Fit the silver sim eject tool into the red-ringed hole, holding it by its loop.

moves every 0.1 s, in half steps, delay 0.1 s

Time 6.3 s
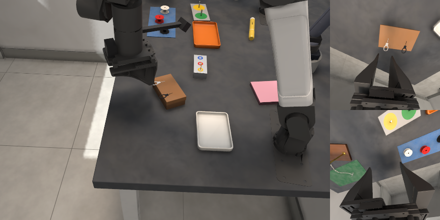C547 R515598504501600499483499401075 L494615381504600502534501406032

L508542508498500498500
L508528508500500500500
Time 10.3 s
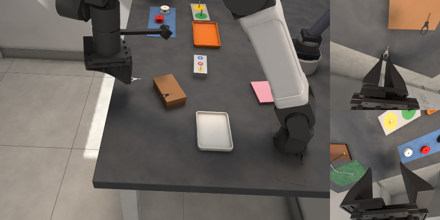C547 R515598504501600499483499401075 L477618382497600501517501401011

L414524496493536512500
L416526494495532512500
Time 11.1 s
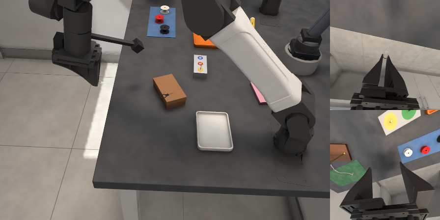C547 R515598504501600499483499401075 L458624385483599502497502400011

L501526510499500518500
L514504505499498514500
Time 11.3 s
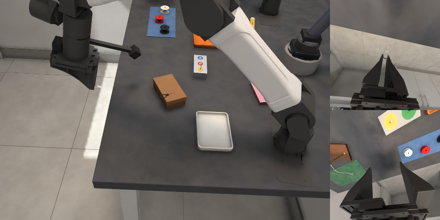C547 R515598504501600499483499401075 L457628385481598502497502400011

L520482507501500512500
L528468509504500506500
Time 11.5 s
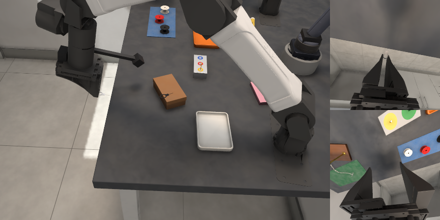C547 R515598504501600499483499401075 L460632384482598501497500400011

L538464508506500500500
L536456508506500496500
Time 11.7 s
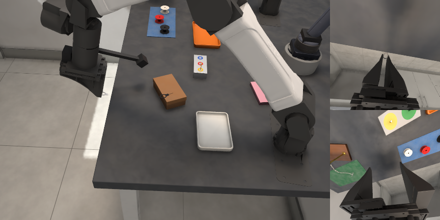C547 R515598504501600499483499401075 L461631385480598502496501400011

L536450508
L542458506503500484500
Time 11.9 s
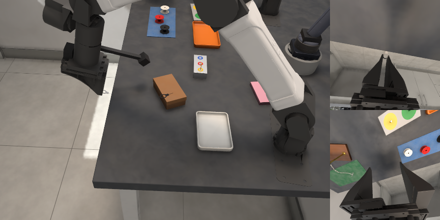C547 R515598504501600499483499401075 L462629385479598502497502400011

L548470502501500476500
L546474498501500474500
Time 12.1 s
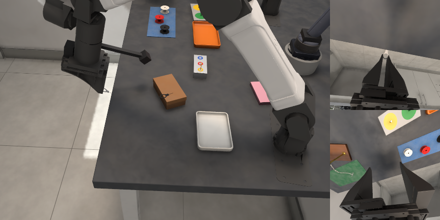C547 R515598504501600499483499401075 L463628385480598503497502400011

L544474498501500474500
L536480498
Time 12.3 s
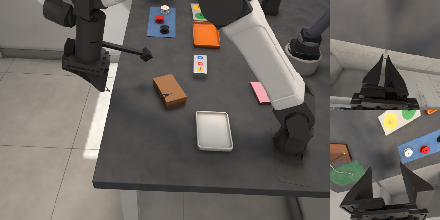C547 R515598504501600499483499401075 L464626384483599502497502400011

L532488500
L532488504
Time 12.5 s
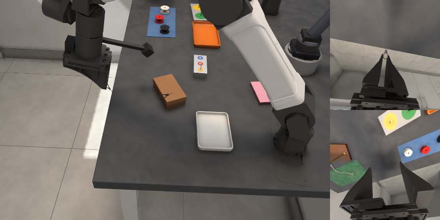C547 R515598504501600499483499401075 L466624384486599502497502400011

L534486506501500488500
L532486506
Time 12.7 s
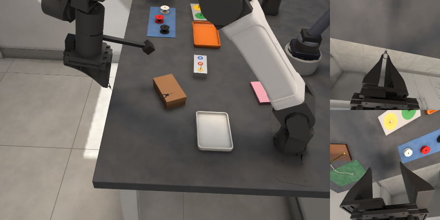C547 R515598504501600499483499401075 L466623384487599502497502400011

hold
hold
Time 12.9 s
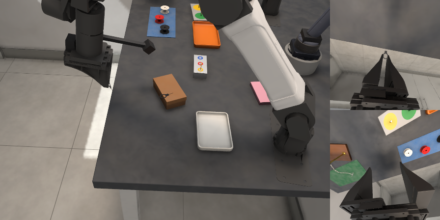C547 R515598504501600499483499401075 L467623384487599502497502400011

L530486506
L532488506
L536488506
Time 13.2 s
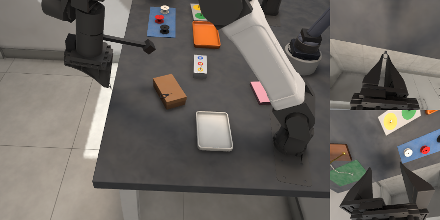C547 R515598504501600499483499401075 L467623384488599502497502400011

L538488504
hold
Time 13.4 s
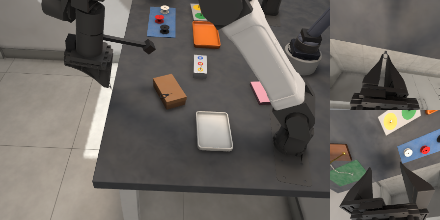C547 R515598504501600499483499401075 L467623384488599502497502400011

hold
hold
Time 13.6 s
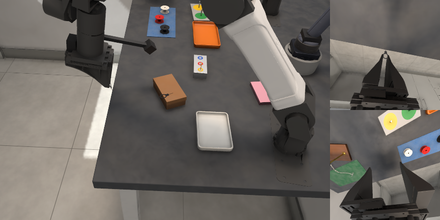C547 R515598504501600499483499401075 L468623384487599502497502400011

hold
L526492505499502486496
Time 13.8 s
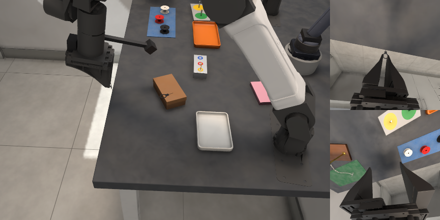C547 R515598504501600499483499401075 L468623384487599503497502400011

L522494503499504482500
L516490499
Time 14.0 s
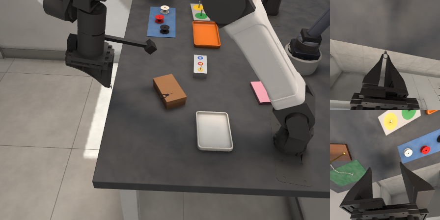C547 R515598504501600499483499401075 L468623384487599502497502400011

L510484495497502484500
L506488494497502486500
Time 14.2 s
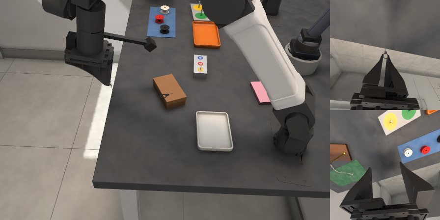C547 R515598504501600499483499401075 L467621384488599502497502400011

L502492494499502490500
L500496498500502494500
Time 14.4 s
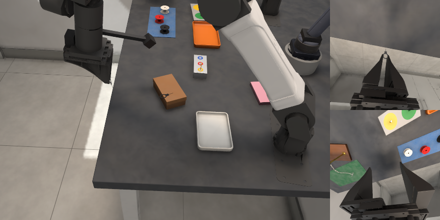C547 R515598504501600499483499401075 L467619384491600502497501400011

hold
hold
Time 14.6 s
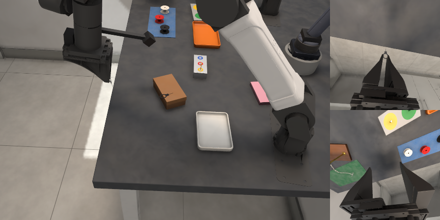C547 R515598504501600499483499401075 L467619384491600502497501400011

hold
hold
hold
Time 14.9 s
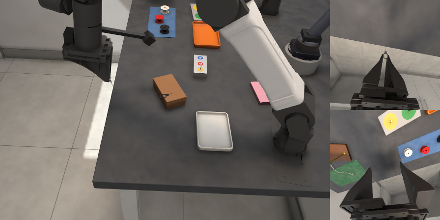C547 R515598504501600499483499401075 L467618384491600501497501400011

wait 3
L507492510502506504500
L517478521503510510500
L533468528505514514500
L550458534505516516500
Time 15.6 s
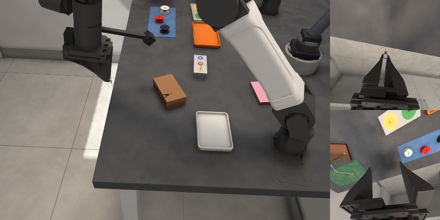C547 R515598504501600499483499401075 L468619384491600502496501400011

L562444541505516520500
L564440545505514522500
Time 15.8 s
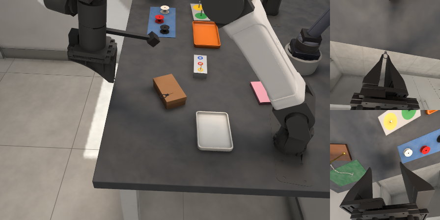C547 R515598504501600499483499401075 L473618385491600502493501400011

L570446542505514522500
L578456540503514520500
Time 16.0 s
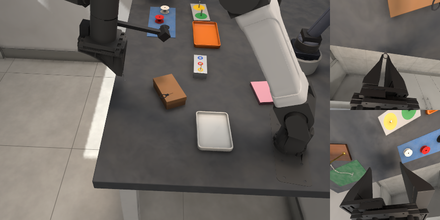C547 R515598504501600499483499401075 L478614388487599504489502401011

L588464538503514518500
L594468541503514518500
